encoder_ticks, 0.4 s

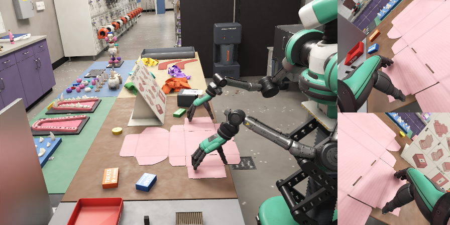R joints 28 31 -21 105 23 -79 26, 548 -215 825, -4 2 -100, 100 1 -4, 96, tips 15 -12 123, 21 106 124, 4 106 125, -13 107 122, -28 104 102. L joints 29 30 -22 104 23 -80 26, 549 209 830, -5 -1 -100, -100 1 5, 96, tips 15 12 123, 21 -106 124, 4 -106 125, -13 -107 122, -28 -104 102. Torso joints 243. Base. Camera 663 1177 1476, 4 -92 -40, -100 -1 -5
2363,2398,1809,3238,2312,1152,2342,96,15,-12,123,21,106,124,4,106,125,-13,107,122,-28,104,102,2381,2391,1796,3234,2307,1133,2345,96,15,12,123,21,-106,124,4,-106,125,-13,-107,122,-28,-104,102,243,0,0,2048

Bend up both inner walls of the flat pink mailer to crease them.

2356,2397,1806,3229,2306,1167,2342,96,15,-12,123,21,106,124,4,106,125,-13,107,122,-28,104,102,2375,2388,1792,3225,2301,1147,2346,96,15,12,123,21,-106,124,4,-106,125,-13,-107,122,-28,-104,102,243,0,0,2048
